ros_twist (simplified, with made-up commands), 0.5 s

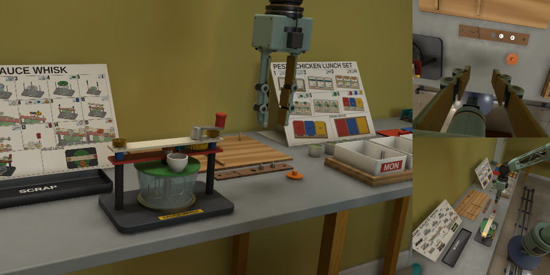R -42 -617 1049, 3 3 -100, -100 0 -3, 51. Base. Camera 651 259 1303, -48 -83 -28, -87 48 6

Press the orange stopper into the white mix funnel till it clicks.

twist: {linear: {x: -0.191, y: -0.040, z: -0.177}, angular: {x: -0.03, y: -0.01, z: 0.01}}
gripper: {position: 0.051}
cmd_vel: {linear: {x: 0.000, y: 0.000}, angular: {z: 0.000}}
